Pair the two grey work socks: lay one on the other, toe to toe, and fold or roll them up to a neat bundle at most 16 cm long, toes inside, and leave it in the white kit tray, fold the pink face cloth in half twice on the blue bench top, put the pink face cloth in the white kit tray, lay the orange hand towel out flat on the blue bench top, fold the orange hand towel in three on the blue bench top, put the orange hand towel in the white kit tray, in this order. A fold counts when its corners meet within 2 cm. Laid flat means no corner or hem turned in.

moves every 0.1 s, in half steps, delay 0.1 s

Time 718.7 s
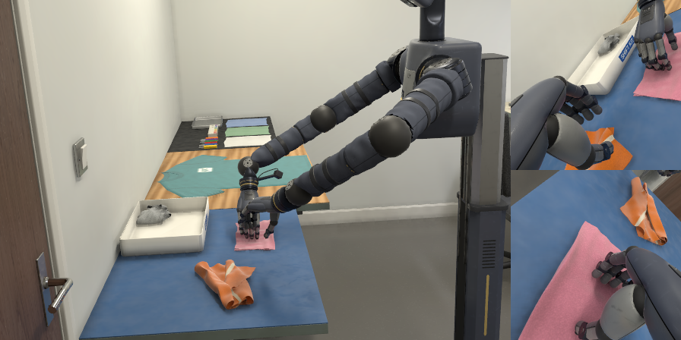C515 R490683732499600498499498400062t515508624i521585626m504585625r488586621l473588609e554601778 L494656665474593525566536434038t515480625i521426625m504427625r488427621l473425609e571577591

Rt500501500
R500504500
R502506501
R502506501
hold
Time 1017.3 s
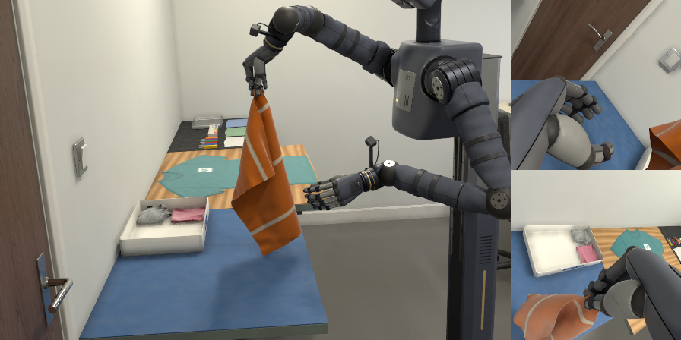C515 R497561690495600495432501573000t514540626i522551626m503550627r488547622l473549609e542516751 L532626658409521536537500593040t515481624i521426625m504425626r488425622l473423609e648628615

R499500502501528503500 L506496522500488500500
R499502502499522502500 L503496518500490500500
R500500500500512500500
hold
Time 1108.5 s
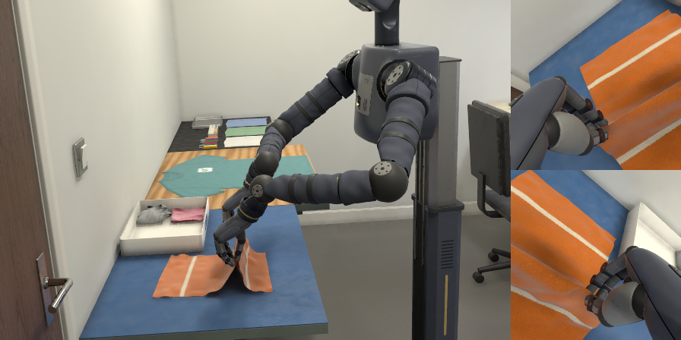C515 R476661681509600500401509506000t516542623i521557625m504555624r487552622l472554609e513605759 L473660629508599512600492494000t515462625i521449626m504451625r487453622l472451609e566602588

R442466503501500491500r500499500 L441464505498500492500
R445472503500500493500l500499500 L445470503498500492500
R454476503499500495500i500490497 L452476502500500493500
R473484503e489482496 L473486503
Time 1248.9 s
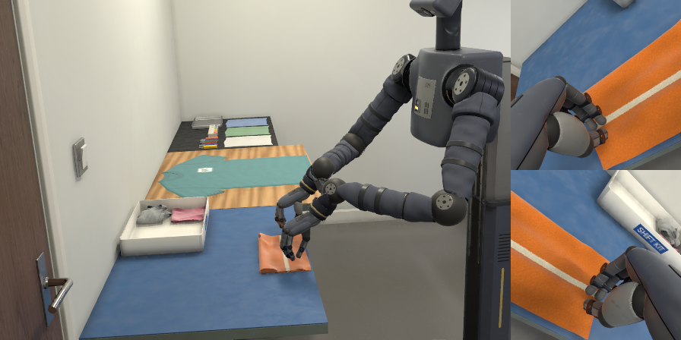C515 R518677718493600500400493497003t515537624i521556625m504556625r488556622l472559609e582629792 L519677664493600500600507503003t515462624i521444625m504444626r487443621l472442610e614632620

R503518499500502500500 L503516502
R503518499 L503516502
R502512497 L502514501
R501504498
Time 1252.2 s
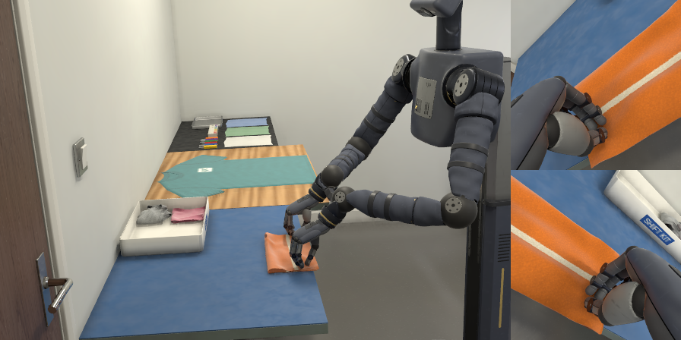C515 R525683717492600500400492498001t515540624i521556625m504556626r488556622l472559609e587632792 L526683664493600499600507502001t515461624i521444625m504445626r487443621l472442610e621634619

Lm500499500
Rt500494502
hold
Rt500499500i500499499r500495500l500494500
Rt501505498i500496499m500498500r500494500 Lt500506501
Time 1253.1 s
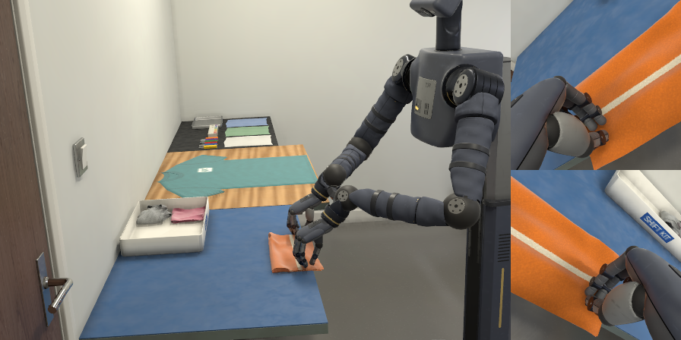C515 R527681718493600500400493498000t516543623i521553625m504553624r488551622l472553609e587632793 L528681664494600500600506502007t515466625i521444625m504444625r487443621l472442610e621633618

R503474499t499494502i500502501m500503502r500506500l500505500 L502472501t500496499
R502490501l500505500 L500488500
Rt500495501i500502500m500503501l500505500
R498500499m500501500
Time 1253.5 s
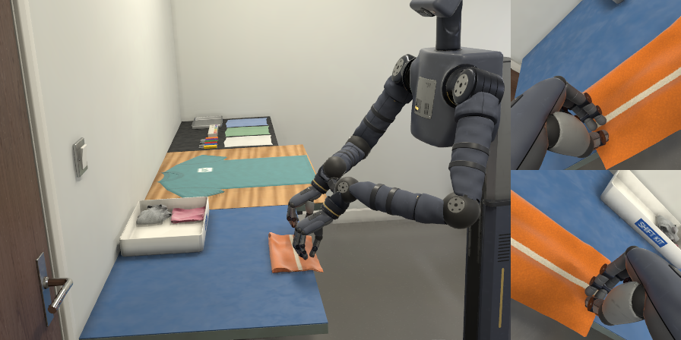C515 R527676718493600500400493497002t515539624i521555626m504556626r488555622l473557609e586631794 L528676664494600500600506503004t515463625i521444625m504444625r487443621l472442610e621633617

R500500500 L500500500t500499500
L500498500
R501496498 L500494500
R499492497 L499492502501500503500
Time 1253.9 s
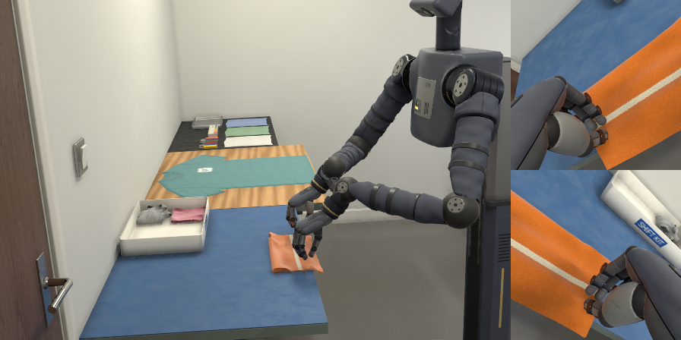C515 R527676718493600500400493497003t515538624i521556625m504556625r488556622l472558609e586631794 L528676664494600500600506503003t515462624i521444625m504444625r487443621l472442610e621633617

hold
R500498500
hold
hold
R508498502499500509500t500495500i500505500m500505500r500505500l500506500 L509498501500502507500t500505500i500495500m500495500r500495500l500495500
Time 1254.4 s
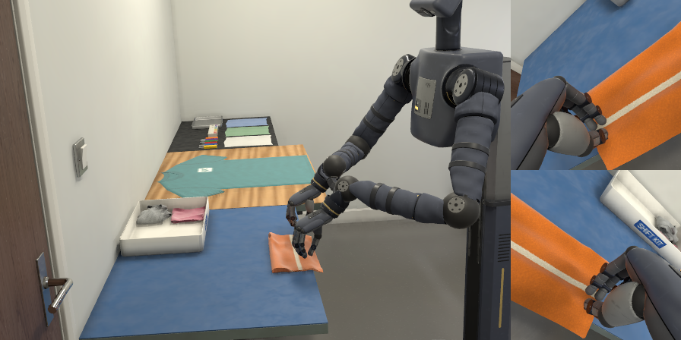C515 R527675717493600500400493497003t515538624i521556625m504556625r488556622l472558609e586631793 L528675664493600500600507503003t515462624i521444625m504444625r487443621l472442610e621633617

R517494503499500518500t500486500i500514500m500513500r500508499l500510500 L517494503500502516500t500514500i500486500m500487500r500491500l501491500
R526492503499500525500t500483500i500517500m500516500r500513500l500516500 L526492503498500527500t500517500i500483500m500484500r500486500l500485500
R532492505500502532500 L533490503500498532500r500487500l500490500
R534492506499502537500r500510500l500508500 L535490504500500535500l500491499
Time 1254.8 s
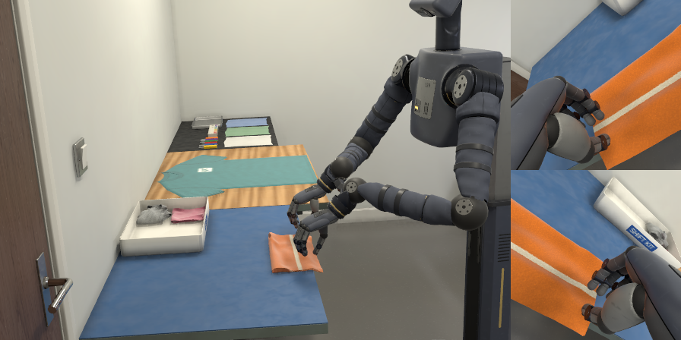C515 R530674718478598500402478498031t515524624i521570625m504569625r488567621l472571609e592634797 L531674665478598500598522502030t515476625i521430625m504431625r487433621l472430610e632635616

R532492505499500537500m500502500 L532492505499500537500m500498500
R532498505499500537500e533508515 L532498505499500537500
R532502505499500537500r500501500e530508513 L529502506499500537500l500499500e579514528
R529506506499500537500e530508508 L527504505498500538500e580516542
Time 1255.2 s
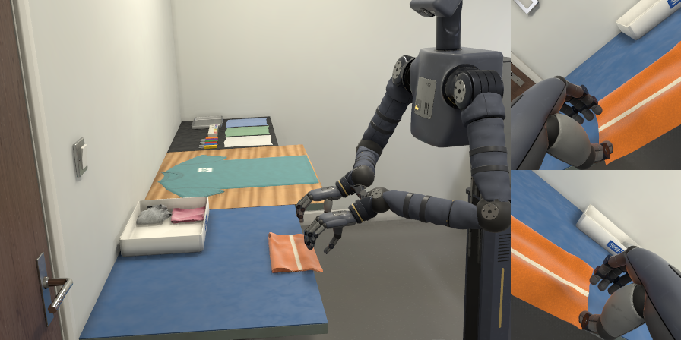C515 R536672719452588499412452498038t515520624i521574625m504573625r488574621l472576609e600636800 L537672666453588499588547502038t515480624i521427625m504427625r487426621l472424609e649638619

R526510503498500536500 L527508505498500538500
R522512501499498534500 L526514503500500532500e571514565
R520514502499498530500 L521518503500500528500e542504536
R519516504499500530500 L519520504499500530500e510496499
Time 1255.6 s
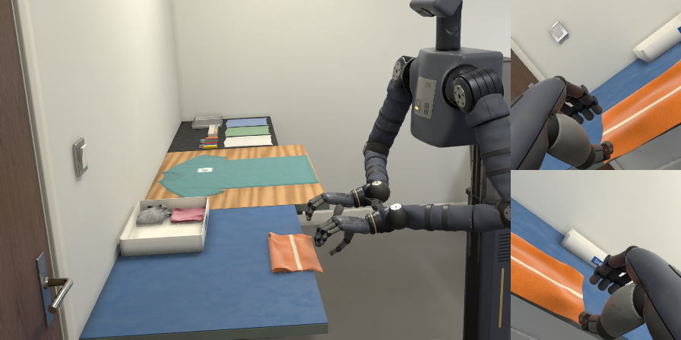C515 R541673720431572498428431498038t515520624i521574625m504573625r488574621l472576609e605638799 L542673667432573499573568501038t515480624i521427625m504427625r487426621l472424609e663640630

R520520502500500532500 L519522504499502534500
R518524501500500535500 L517524503499502537500
R515528502499500537500 L517526503501502538500
R512532503499500537500 L511530504501500538500
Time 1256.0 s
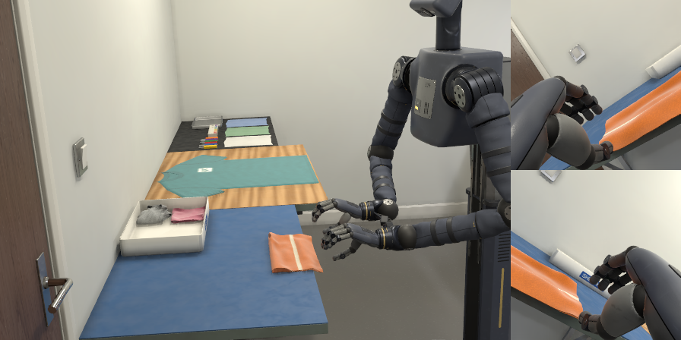C515 R544677721415552497448415499038t515520624i521574625m504573625r488574621l472576609e608640794 L546678667415553499553585500038t515480624i521427625m504427625r487426621l472424609e658639626

R505538503499500534500 L505538503500500535500
R499538502498498531500 L501538503501502531500
R498532499499500525500 L497532501499502525500
R500522500500500516500 L497522501500500516500
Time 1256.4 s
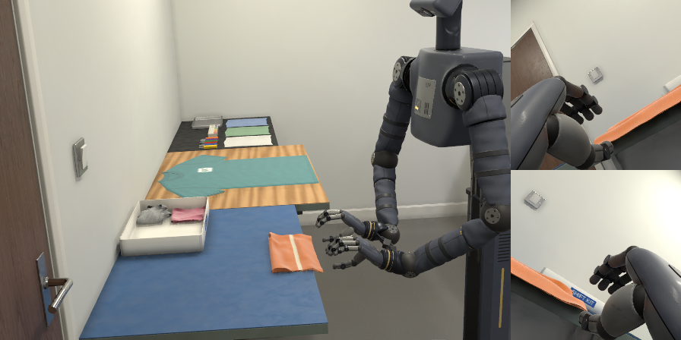C515 R545684721404529496471404499038t515520624i521574625m504573625r488574621l472576609e609644782 L547684668404530500530596500038t515480624i521427625m504427625r487426621l472424609e647643632

R500510500
hold
L500500500500500500500
hold
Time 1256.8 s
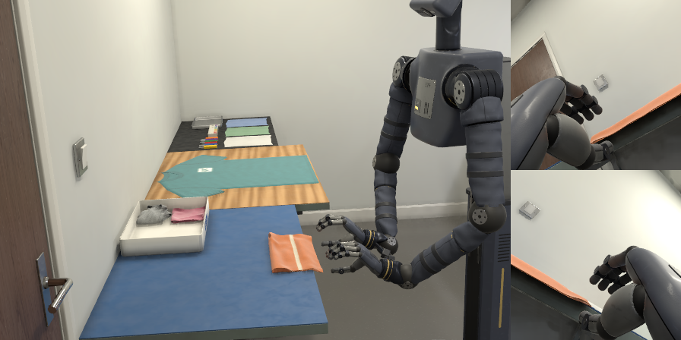C515 R545686721403524496476403500038t515520624i521574625m504573625r488574621l472576609e609644780 L546686668403525500525597500038t515480624i521427625m504427625r487426621l472424609e645644634

hold
R485500503 L485500498500498500500
R468500502 L469500498
R461498500502502501500 L459498499
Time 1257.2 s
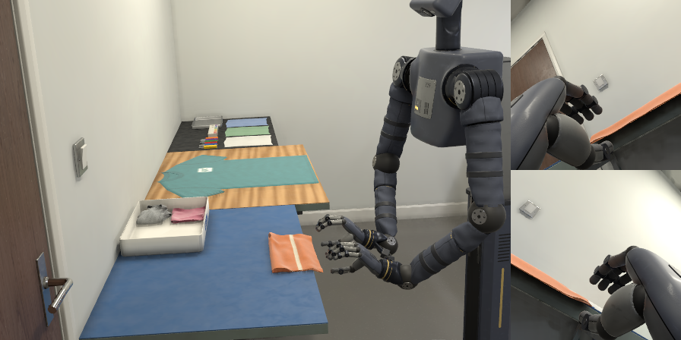C515 R543686721403524496476403499038t515520624i521574625m504573625r488574621l472576609e607644779 L544686668403524499524597500038t515480624i521427625m504427625r487426621l472424609e642644635

R462498498 L459500499
R468498500 L468500500
R475496499 L475496499
R479496500 L481496501
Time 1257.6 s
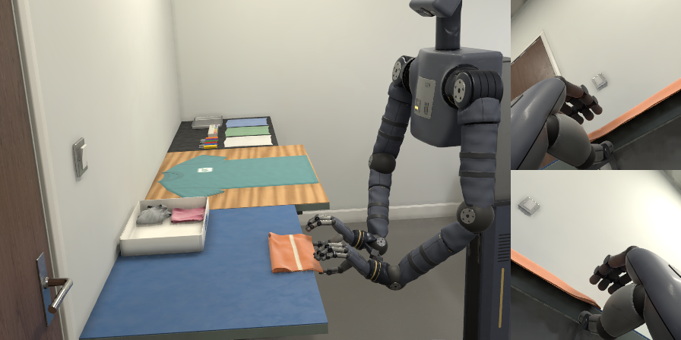C515 R536686721403524497476403499038t515520624i521574625m504573625r488574621l472576609e604643778 L537686668403524499524597500038t515480624i521427625m504427625r487426621l472424609e637644637

R484496500 L484496500
R490498501 L491498499
hold
R500498500
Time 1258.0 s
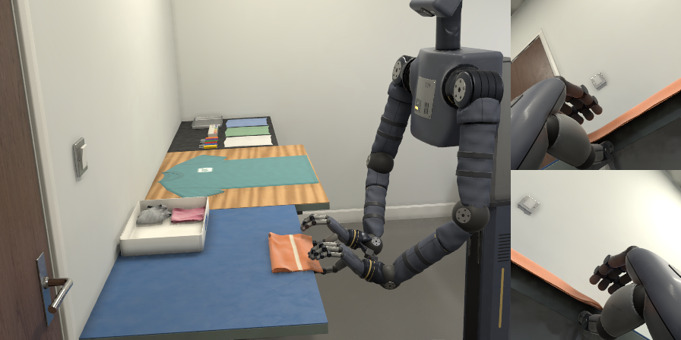C515 R532685721403524497476403499038t515520624i521574625m504573625r488574621l472576609e603643777 L533685668403524499524597500038t515480624i521427625m504427625r487426621l472424609e635644637

L500500500
Rt500504500i500497500m500495500r500497500l500496500 Lt500495500i500503500m500505500r500503500l500505500
Rt500511500i500489500m500489500r500489500l500489500 L500498500t500489500i500511500m500511500r500511500l500511500
R500498500t500504500i500499500m500499500r500494500l500495500 L500496500t500495499i500502500m500501499r500506500l500506500
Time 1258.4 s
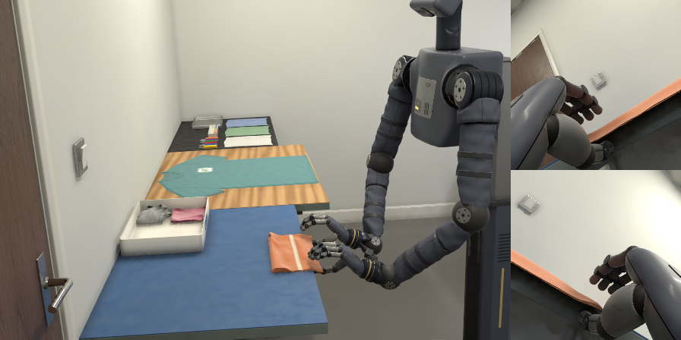C515 R532685721403524497476403499035t515522624i521572625m504571626r488572621l472574609e603643777 L533685668403524499524597500034t515478624i521428625m504429626r487428621l472426609e635644637

R500494500500498500500i500499500m500497500r500499500l500498500 L500494500t500498500i500501500m500503500r500501500
R500494500t500503500i500495500m500497500r500497500l501497500 L499494502t500499500i500502500m500501500r500504500l500504500
R500496500t500503500i500496500 L499496502t500495499i500505499m500504499r500506500l500506500
R500496500t500504500i500495500 L500496500t500498500i500502500m500503500r500502500l500503500
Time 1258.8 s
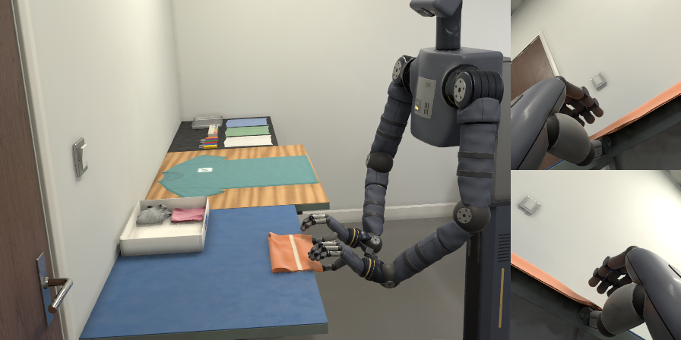C515 R532684721403524496476403499024t515527624i521566625m504565626r488566621l472567610e603642779 L533684668403524499524597500024t515473624i521433625m504434625r487434621l472433609e635644636

R500496500r500495500l500495500 L500494500t500499500i500501500m500501500r500503500l500503500
R500496500t501506499i500496499m500498499r500494500l500495500 L500494500499500502500t501495499i500502500m500501500l500501500
Rt500501500i500499500r500497500l500497500 Lt500501500i500499500l500501500
Rt501506498i500497499m500497499r500497500l500497500 Lt500495499i500502500m500502500r500502500l500501500
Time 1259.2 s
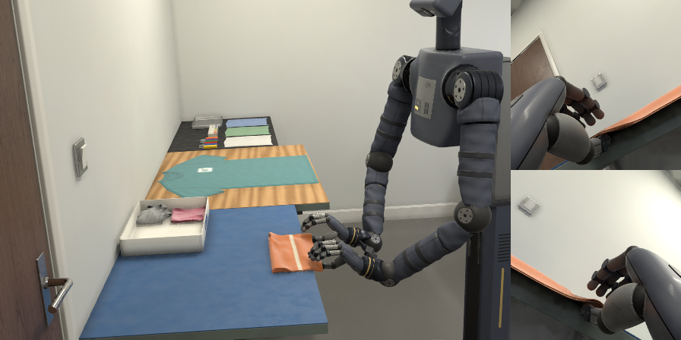C515 R532683721403524496476403499016t515532624i521562625m504562625r488559621l473561610e602642779 L533683668403524499524597500017t515469624i521436625m504436625r487439621l472437609e636644636

Rt499500500i500501500m500499500r500499500l500500499 Lt500501501r500498500l500498500
Rt500505499i500497500m500499500r500498500l500499500 Lt500497500m500499500r500501500l500501500
Rt501509498i500496499m500498499r500499500 Lt501492498i500504499m500502499r500502500l500502500
Rt500498501i500501500m500502500r500504500l500503500 Lt500501500i500501500m500501500r500499500l500499500
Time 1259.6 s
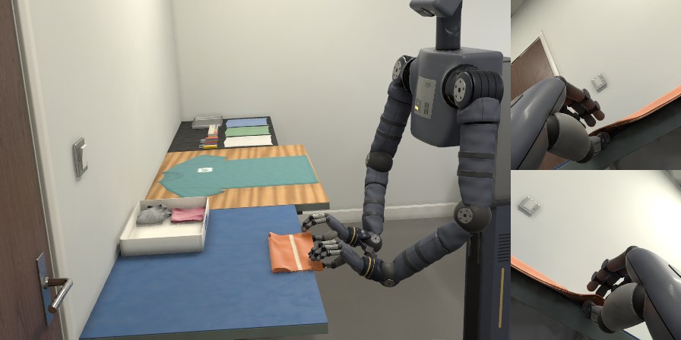C515 R532683721403524496476403499011t515535623i521561625m504560625r488558621l473560609e602642779 L533683668403524499524597500015t515468624i521437625m504437625r487439621l472437609e636644636

Rt500495502r500505500l500505500 Lm500501501
Rm500503501r500505500 Lt499506502
Ri500501501
Rt499493501 Lt500501500
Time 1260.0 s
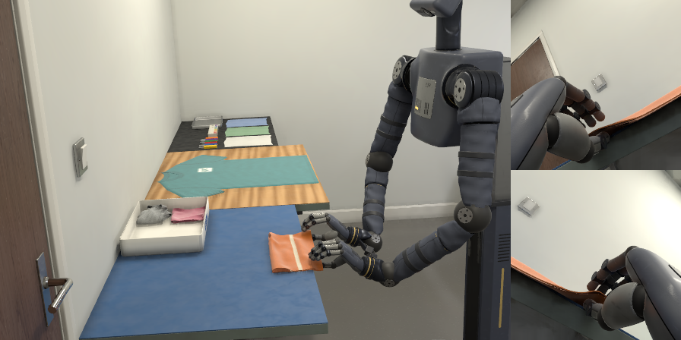C515 R532683721403524496476403499011t516536624i521562625m504562625r488562621l473565609e602642779 L533683668403524499524597500016t515469624i521438625m504438626r487438621l472436609e636644636

Rt499498501m500498500r500498500l500497500 Lt500496500i500501501m500503500r500502500l501503500
Rt499501501i500495500m500495500r500495500l500495500 Lt500493500i500504501m500506500r500505500l501505500
R499500502i500494500l500495500 L500498500t500494500i500505500
Rt500502501i500494500m500495500r500495500l500495500 Lt500493499i500507499m500506499r500505500l500505500
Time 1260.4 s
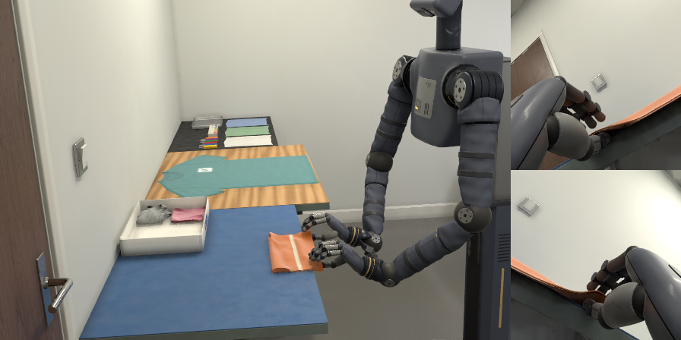C515 R532683721403524496476403499007t515537624i521559626m504559625r487559622l473561609e602642780 L533683668403524499524597500010t515467625i521441626m504443626r487441621l473440609e636644636

R497498501t500503500i500494500m500495500r500495500l500495500 L497498501t500493499i500507499m500506499r500505500l500505500
Rt500504500i500494500m500495500r500495500l500494500 L497498501m500506500r500505500l500505500
Rt500505500i500493500m500495500r500495500l500494500 Lt501494499i500505500m500505500r500505500l500505500
Rt500507500i500492499m500495500r500495500l500494500 Lt501493499i500505500m500505500r500505500l500505500
